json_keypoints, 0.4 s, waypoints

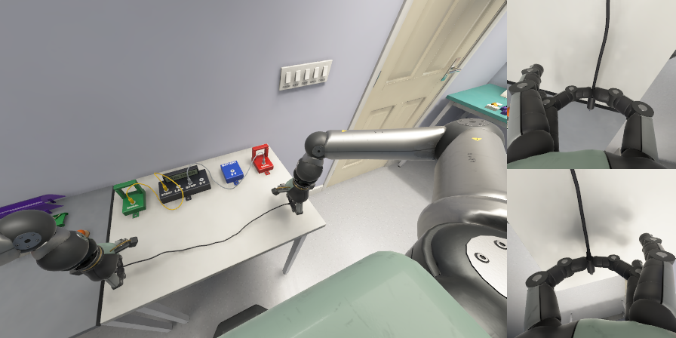R 440 -326 849, 14 2 -99, 98 -14 13, 5, tips 0 -14 127, 23 77 146, 0 8 130, -23 74 146. L 442 276 852, 14 1 -99, -98 -13 -14, 0, tips 0 11 128, 23 -77 146, 0 -6 131, -23 -82 144. Base. Camera 128 -32 1479, 63 -27 -73, -39 -92 0
{"right": {"points": [423.4, -328.0, 967.4, 427.5, -324.4, 846.9, 451.7, -327.9, 850.1], "thumb": [0.0, -14.1, 127.2], "index": [23.0, 76.8, 145.5], "middle": [0.0, 8.2, 130.2], "ring": [-23.0, 74.5, 146.5]}, "left": {"points": [425.3, 274.6, 970.7, 432.0, 274.2, 850.4, 451.6, 276.8, 853.2], "thumb": [0.0, 11.0, 128.4], "index": [23.0, -77.2, 145.6], "middle": [0.0, -5.5, 131.0], "ring": [-23.0, -81.8, 144.4]}, "base": [0.0, 0.0, 0.000]}

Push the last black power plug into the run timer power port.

{"right": {"points": [435.8, -329.9, 982.7, 451.1, -299.5, 867.2, 470.0, -305.5, 869.8], "thumb": [0.0, -5.9, 123.0], "index": [23.0, 76.1, 144.9], "middle": [0.0, -4.8, 121.9], "ring": [-23.0, 75.6, 145.9]}, "left": {"points": [434.6, 269.2, 986.3, 452.1, 242.0, 870.3, 471.0, 248.7, 873.3], "thumb": [0.0, 1.7, 123.5], "index": [23.0, -76.5, 145.9], "middle": [0.0, 11.5, 119.4], "ring": [-23.0, -88.1, 140.2]}, "base": [-0.4, 0.3, 0.000]}
